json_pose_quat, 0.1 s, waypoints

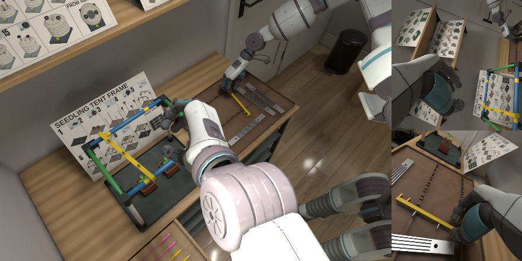R 408 -617 59, 0 1 -100, 85 53 1, 18, tips 22 39 153, 34 77 155, 9 77 155. L 602 36 585, 63 -27 -73, 5 95 -30, 29, tips 21 -34 153, 34 -83 155, 9 -82 154. Base. Camera 532 303 1003, 4 -57 -82, -100 -6 -1
{"right": {"position": [0.408, -0.617, 0.059], "rotation": [0.001, -0.486, -0.874, -0.003], "gripper": 0.018, "thumb": [0.022, 0.039, 0.153], "index": [0.034, 0.077, 0.155], "middle": [0.009, 0.077, 0.155]}, "left": {"position": [0.602, 0.036, 0.585], "rotation": [0.336, -0.027, 0.929, -0.154], "gripper": 0.029, "thumb": [0.021, -0.034, 0.153], "index": [0.034, -0.083, 0.155], "middle": [0.009, -0.082, 0.154]}, "base": [0.000, 0.000, 0.000]}

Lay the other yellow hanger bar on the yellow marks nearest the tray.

{"right": {"position": [0.410, -0.616, 0.028], "rotation": [-0.001, -0.486, -0.874, -0.001], "middle": [0.009, 0.077, 0.154]}, "left": {"position": [0.603, 0.035, 0.585], "rotation": [0.334, -0.028, 0.929, -0.155], "thumb": [0.022, -0.033, 0.153], "index": [0.034, -0.083, 0.154], "middle": [0.009, -0.082, 0.153]}, "base": [-0.001, 0.000, -0.001]}
